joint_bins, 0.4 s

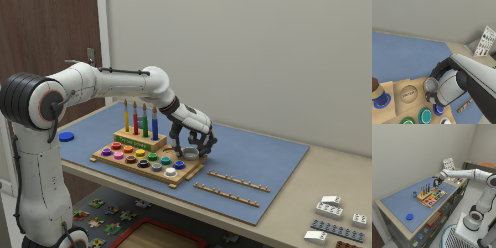R joints 6 -6 113 -43 53 49, 587 -108 53, 9 8 -99, 64 -77 -1, 48, tips 21 31 176, 34 100 178, 9 101 178, -14 60 80, -31 60 72. Torso joints 307. Base. Camera -509 -580 677, 84 37 -41, 41 -91 1

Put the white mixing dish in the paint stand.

119 138 116 107 151 126 90 127 118 130 129 134 129 128 132 129 128 128 128 128 128 128 128 128 128 128
